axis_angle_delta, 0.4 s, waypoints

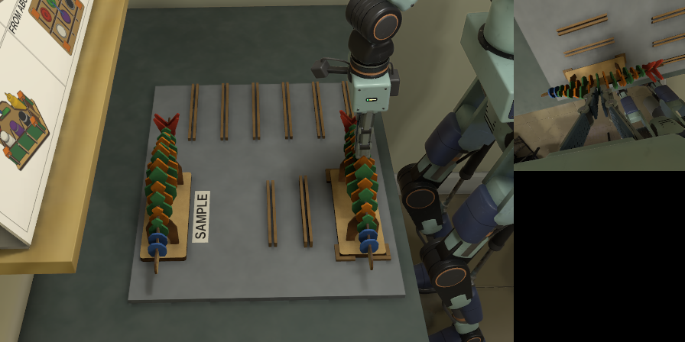R 392 234 190, -4 0 -100, -9 -100 0, 8. Base. Camera 672 1150 1097, -6 -69 -72, -99 10 -1

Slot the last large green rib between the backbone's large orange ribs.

position: 0.0 0.0 2.9; rotation: -0.84 0.54 -0.03 0.1; gripper: 0.9
